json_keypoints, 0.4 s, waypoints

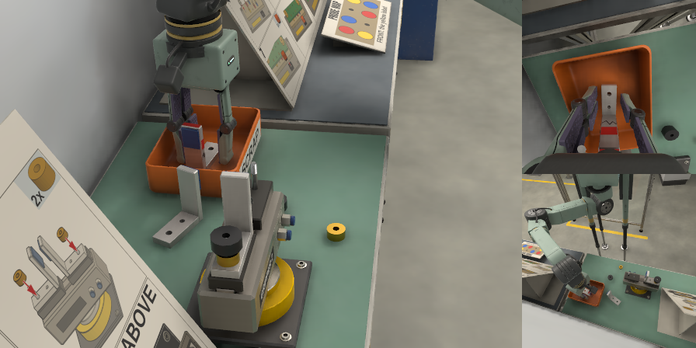R 729 -24 23, 0 0 -100, -93 36 0, 38. Camera 638 784 523, 3 -83 -56, -100 0 -5
{"arm": {"points": [729.7, -23.5, 143.3, 756.3, -34.0, 23.2, 702.4, -13.0, 23.3]}}

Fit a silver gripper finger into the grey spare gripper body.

{"arm": {"points": [729.7, -23.5, 150.2, 757.1, -34.4, 30.2, 701.6, -12.7, 30.3]}}
